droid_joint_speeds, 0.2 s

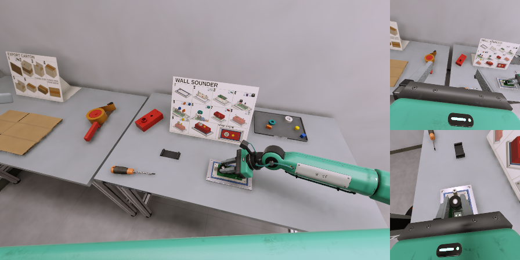R joints 41 61 -75 118 -99 31 -33, 458 -141 61, 20 73 -65, 97 -26 1, 28. L joints 11 55 45 133 -98 95 7, 442 456 474, 83 -25 -50, -30 -95 -2, 110. Torso joints 745. Base. Head -2 49. Camera 132 -3 684, 66 -3 -75, -4 -100 0

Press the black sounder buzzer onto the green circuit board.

[0.09, -0.07, -0.02, 0.03, -0.33, 0.29, 0.41, 1.00, 0.00, 0.00, 0.00, 0.00, 0.00, 0.00, 0.00, 0.00, 0.000, 0.000, 0.000, 0.00, 0.00, 0.00]
